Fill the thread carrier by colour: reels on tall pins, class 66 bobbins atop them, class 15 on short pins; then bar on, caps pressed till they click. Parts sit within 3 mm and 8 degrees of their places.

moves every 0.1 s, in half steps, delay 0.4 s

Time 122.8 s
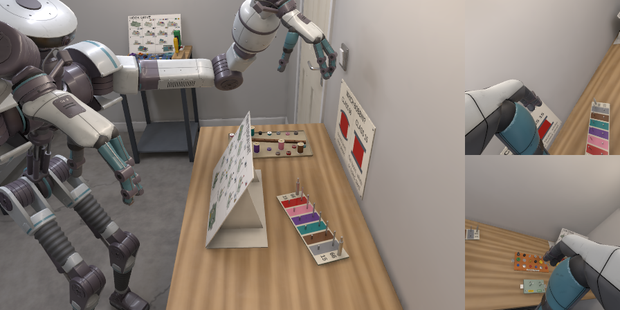C532 R434596385500600500586500449119t521486652i530630654m506630655e330608354 L548595517500600500414500550119t522514652i530370654m506370654e490623600

B499523481
B499521482
B499519484
B499518485
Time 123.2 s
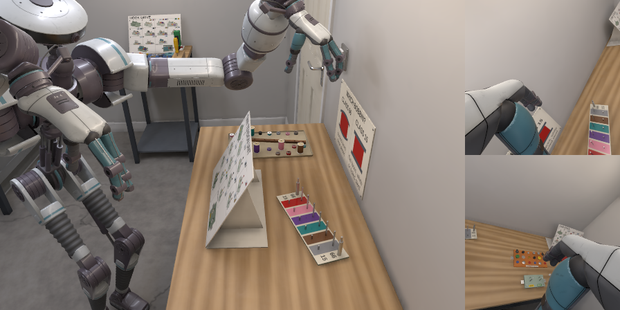C532 R430596389500600500583500444119t521486652i530630654m506630655e324608364 L552595513500600500417500556119t522514652i530370654m506370654e499623600

B499517487
B499515488
B499513489
B499511490
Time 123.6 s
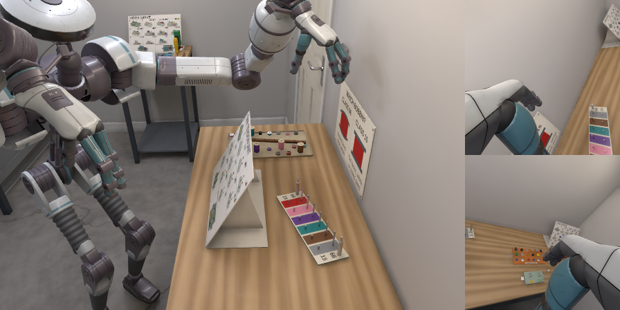C532 R428596392500600500580500440119t521486652i530630654m506630655e320608371 L555595510500600500420500559119t522514652i530370654m506370654e505623599

B499510492
B499509493
B499507494
B500505496
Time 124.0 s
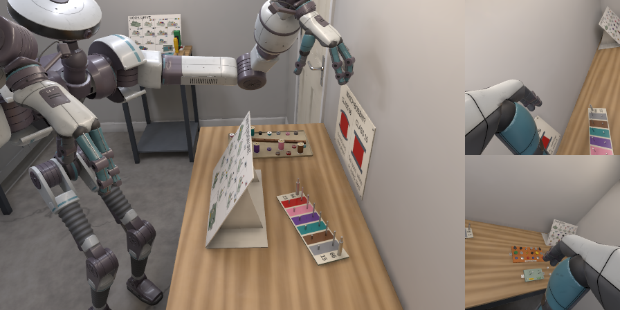C532 R425596394500600500578500437119t521486652i530630654m506630655e317608379 L557595508500600500422500563119t522514652i530370654m506370654e512623598

B500503498
hold
hold
hold
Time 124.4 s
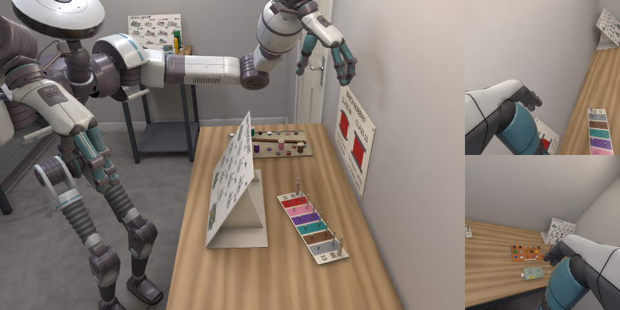C532 R424596396500600500577500436119t521486652i530630654m506630655e315608382 L558595507500600500423500564119t522514652i530370654m506370654e514623598

hold
hold
hold
hold
